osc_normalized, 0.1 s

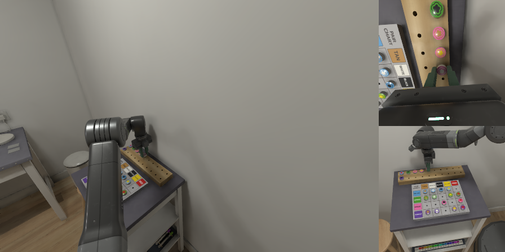R 609 -448 58, 0 0 -100, 1 -100 0, 25. Camera -107 -70 685, 58 -65 -49, -75 -67 0

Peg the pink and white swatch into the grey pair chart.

[-0.004, 0.087, 0.048, 0.000, 0.000, 0.000, 1.00]
